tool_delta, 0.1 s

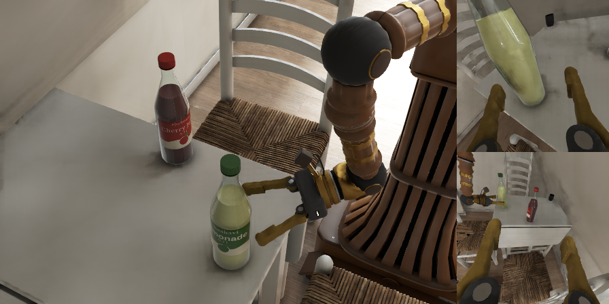R 185 540 1165, -62 33 -71, -74 7 67, 100. L 42 812 594, -94 29 -18, -18 1 98, 100. Camera 1684, -1 74 68, 100 1 0

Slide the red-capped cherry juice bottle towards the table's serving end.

R500500500 L495559476492505502500
